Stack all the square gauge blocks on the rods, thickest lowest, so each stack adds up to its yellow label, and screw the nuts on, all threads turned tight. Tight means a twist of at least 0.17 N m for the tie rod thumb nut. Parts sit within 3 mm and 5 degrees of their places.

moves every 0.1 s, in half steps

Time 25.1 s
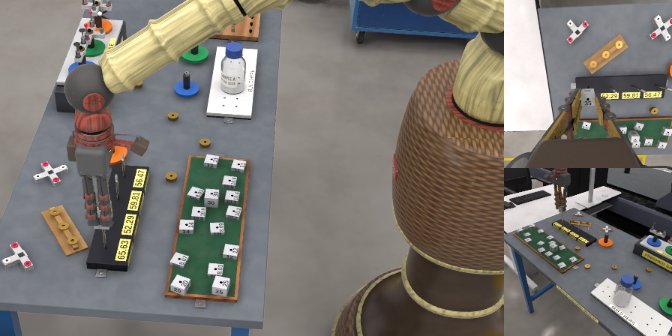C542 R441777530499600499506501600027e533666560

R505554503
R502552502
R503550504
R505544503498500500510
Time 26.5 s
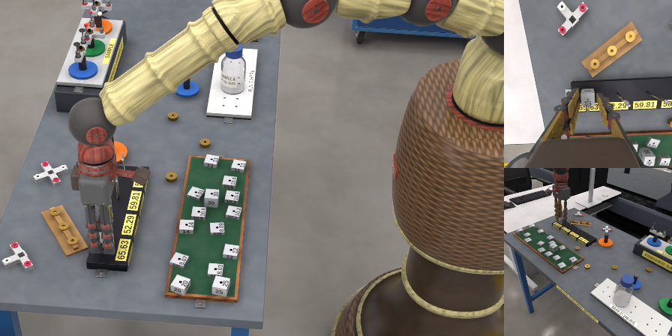C542 R441793530500600499507501600037e530675559

R542456504
R576460503500502500500
R603472503500504500500
R613486503500504500500
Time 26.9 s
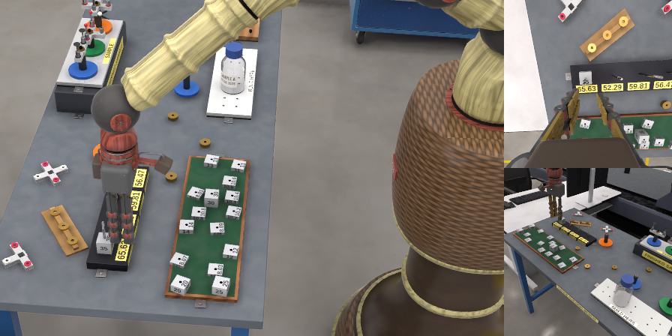C542 R453786530499600499508501600037e538659559

R615500505502504500500
R613504503502506498500
R615508503500506498500
R613508505500506498500
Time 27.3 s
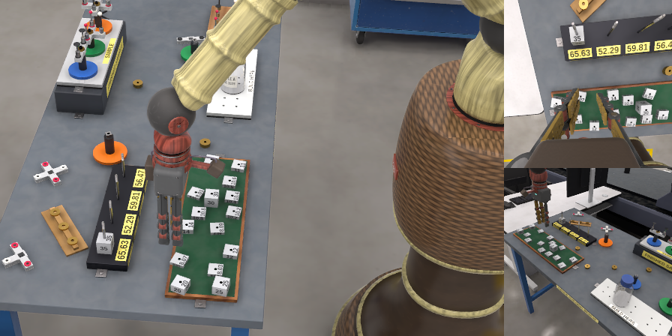C542 R476787530499600500512501599037e548646558

R607510505500504498500
R597510505500504498500
R580514504500504498500
R564514503
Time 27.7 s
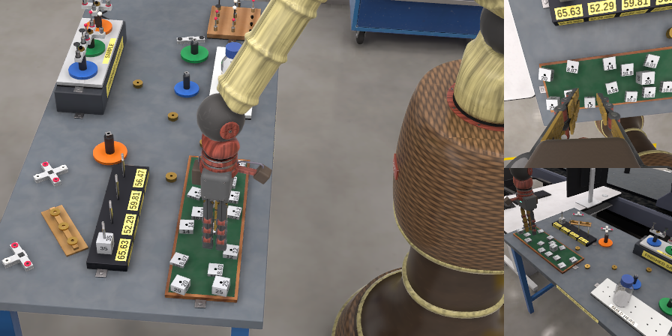C542 R496790531499600499515501599037e556639558

R539514502
R523512501
R509508502
hold
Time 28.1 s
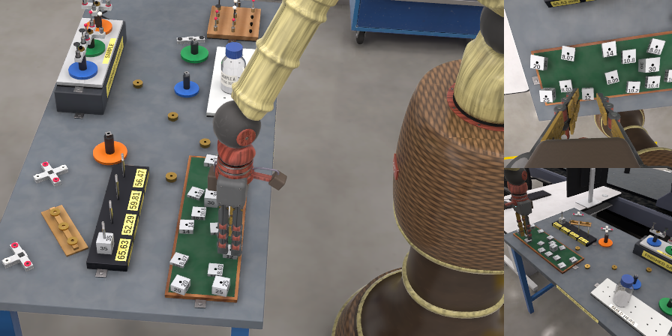C542 R501794531500600500515501599037e557639557

R502496502
hold
hold
R500506502
